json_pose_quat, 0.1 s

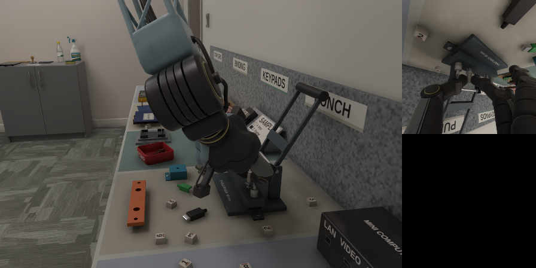R 790 -117 70, 49 51 -71, -70 72 3, 4, tips 0 -15 174, 30 96 176, 0 13 177, -30 99 175. Camera 630 -661 351, 11 94 -33, 99 -12 -1
{"arm": {"position": [0.790, -0.117, 0.070], "rotation": [0.345, -0.343, 0.860, 0.157], "gripper": 0.004, "thumb": [0.000, -0.015, 0.174], "index": [0.030, 0.096, 0.176], "middle": [0.000, 0.013, 0.177], "ring": [-0.030, 0.099, 0.175]}}

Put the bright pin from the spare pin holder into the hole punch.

{"arm": {"rotation": [0.345, -0.342, 0.860, 0.157], "gripper": 0.000, "thumb": [0.000, 0.010, 0.162], "middle": [0.000, -0.027, 0.153], "ring": [-0.030, 0.098, 0.175]}}
